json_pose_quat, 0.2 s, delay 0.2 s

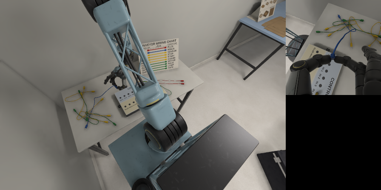R 559 -8 200, -13 53 -83, 97 25 0, 6, tips 0 -18 157, 30 95 176, 0 12 159, -30 95 176. Base. Head -37 58. Camera -5 162 970, 43 -32 -85, -60 -80 0
{"arm": {"position": [0.559, -0.008, 0.200], "rotation": [0.226, -0.588, -0.756, -0.178], "gripper": 0.006, "thumb": [0.000, -0.018, 0.157], "index": [0.030, 0.095, 0.176], "middle": [0.000, 0.012, 0.159], "ring": [-0.030, 0.095, 0.176]}, "base": [0.000, 0.000, 0.000], "head": [-0.646, 1.009]}

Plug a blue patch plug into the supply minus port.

{"arm": {"position": [0.545, -0.041, 0.120], "rotation": [0.302, -0.568, -0.727, -0.240], "gripper": 0.000, "thumb": [0.000, -0.005, 0.149], "middle": [0.000, -0.009, 0.147]}}
